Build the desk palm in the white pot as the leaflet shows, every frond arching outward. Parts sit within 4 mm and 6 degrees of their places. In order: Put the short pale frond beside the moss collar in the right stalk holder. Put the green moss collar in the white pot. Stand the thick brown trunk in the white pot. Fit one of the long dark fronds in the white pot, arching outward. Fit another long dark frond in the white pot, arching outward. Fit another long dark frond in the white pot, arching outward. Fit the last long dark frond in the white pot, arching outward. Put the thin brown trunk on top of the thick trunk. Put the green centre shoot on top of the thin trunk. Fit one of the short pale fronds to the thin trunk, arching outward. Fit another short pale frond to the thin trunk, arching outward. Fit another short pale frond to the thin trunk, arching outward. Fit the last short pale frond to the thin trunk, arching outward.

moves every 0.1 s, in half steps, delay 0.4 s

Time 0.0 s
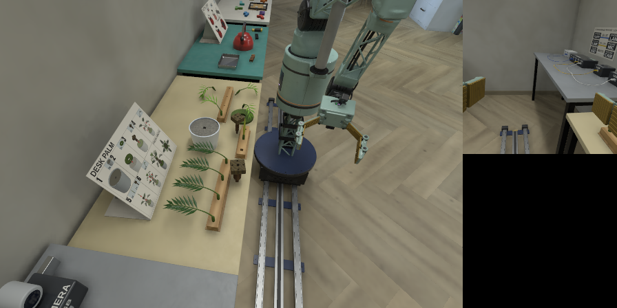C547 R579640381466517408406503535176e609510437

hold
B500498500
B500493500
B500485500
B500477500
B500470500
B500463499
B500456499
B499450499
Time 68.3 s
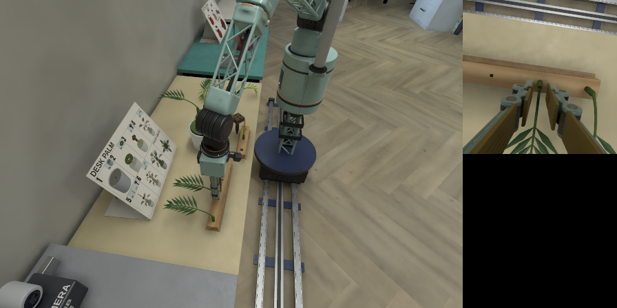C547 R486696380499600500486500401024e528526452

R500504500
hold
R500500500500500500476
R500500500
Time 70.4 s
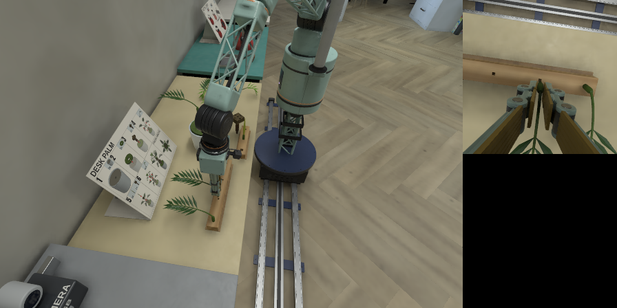C547 R486692380499600500486500401011e529524453

R491456548500478500500
R487452556500472500500
R485448559500468500500
R482448559503464500500
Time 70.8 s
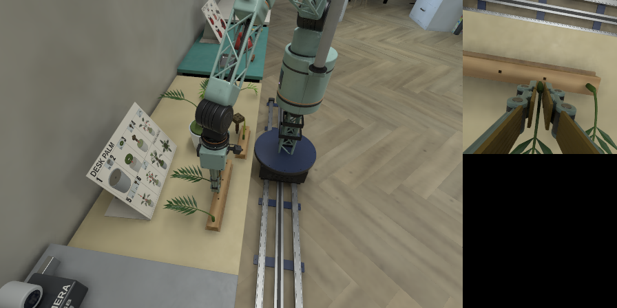C547 R486688384498600499489499401011e529521455

R482450557503464500500
R481452554503464500500
R480456553502462501500
R481458551502462501500
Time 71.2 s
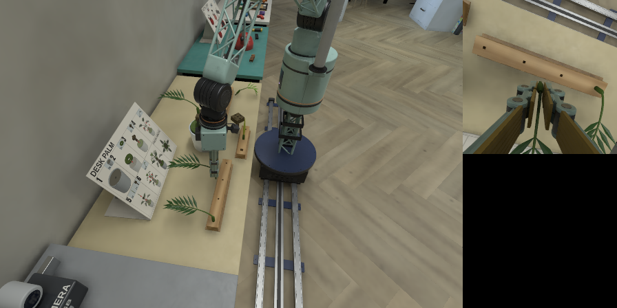C547 R483678396498600496510497401011e528508464

R482460549502462501500
R481462551503464500500
R481462551503464500500
R482466549501462498500
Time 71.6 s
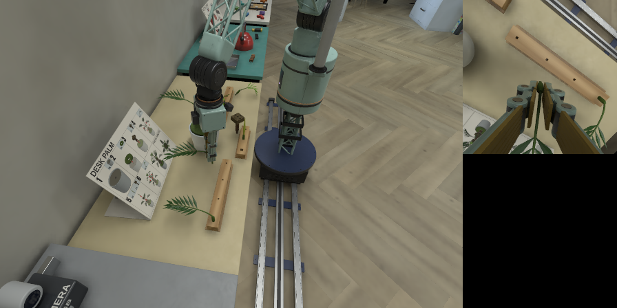C547 R479669407498600495537497407011e527497473

R483466552501462498500
R483468552503462500500
R483470555503464500500
R483470558502464501500
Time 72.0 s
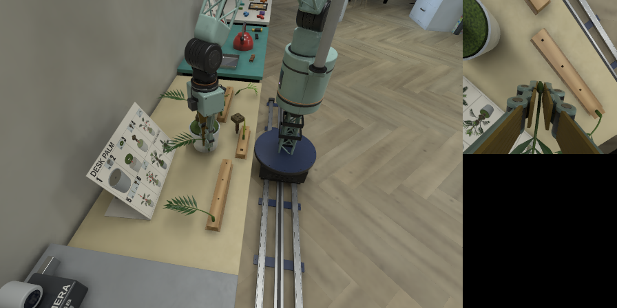C547 R475661417498600495560497420011e526489482

R481472561502464501500
R481474564503462500500
R483478568504462501500
R485482572504464501500
